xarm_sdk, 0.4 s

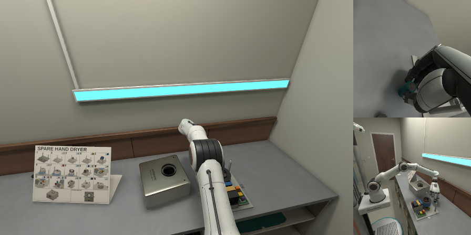R 699 -230 54, -1 0 -100, -54 -84 1, 19, tips 22 47 176, 34 88 178, 8 86 177, -14 57 86, -30 57 78. Base. Camera 31 134 776, 86 -21 -47, -24 -97 0
arm.set_servo_cartesian([698.9, -230.0, 53.7, 179.7, 0.3, -32.6])
arm.set_gripper_position(119)
arm.move_thumb(22.0, 46.8, 175.7)
arm.move_index(33.6, 87.9, 177.9)
arm.move_middle(7.8, 86.2, 177.5)
arm.move_ring(-13.8, 57.2, 86.4)
arm.move_little(-29.6, 57.1, 77.7)
base.move(0.0, 0.0, 0.0)

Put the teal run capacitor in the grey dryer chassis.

arm.set_servo_cartesian([699.0, -229.8, 69.7, 179.7, 0.3, -32.6])
arm.set_gripper_position(27)
arm.move_thumb(24.0, 73.9, 166.6)
arm.move_index(31.1, 73.4, 172.8)
arm.move_middle(8.0, 71.8, 171.5)
arm.move_ring(-14.2, 58.7, 81.2)
arm.move_little(-30.0, 58.5, 73.9)
base.move(0.2, 0.0, 0.0)
